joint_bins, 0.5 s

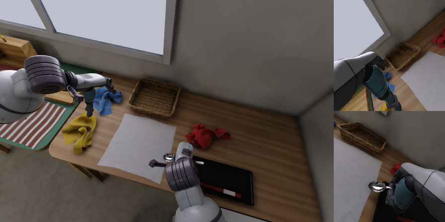R joints 60 41 -38 118 29 -84 44, 702 -177 58, 0 1 -100, 100 5 0, 0, tips 24 48 133, 28 64 135, 8 55 81. L joints 76 45 -36 121 43 -97 46, 712 215 226, 0 0 -100, -100 0 0, 119, tips 22 14 152, 30 -130 154, 6 -130 154. Torso joints 409. Base. Camera 440 -192 777, 54 22 -81, 46 -89 7

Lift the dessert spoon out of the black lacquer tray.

133 107 112 133 110 110 142 0 128 129 128 128 128 128 128 128 128 128 128 128 128 128 128 128 255 128 128 128 128 128 128 128 128 128 128 128 128 128
